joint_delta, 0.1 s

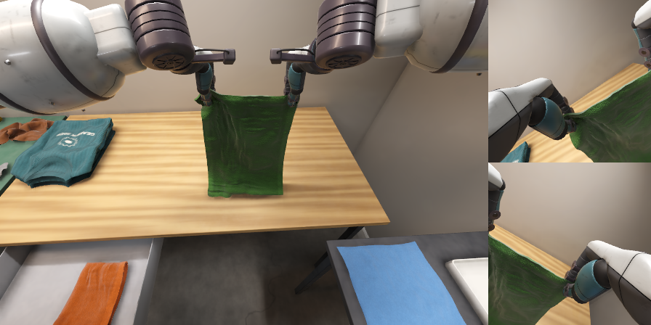R joints 138 48 -118 127 55 -67 89, 658 -130 1201, 18 0 -98, 98 -1 18, 0, tips 21 46 154, 31 64 155, 7 60 153. L joints 103 48 -77 127 48 -89 76, 656 101 1201, 18 0 -98, -98 0 -18, 0, tips 23 -49 153, 32 -64 155, 11 -63 156. Torso joints 525. Base. Head 0 49. Camera 159 0 1497, 66 0 -75, 0 -100 0

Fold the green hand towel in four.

R474488499464495518487501t505540481i497471486m500491495 L483491496465490521490500t504462482i496525487m496515491 B500500500
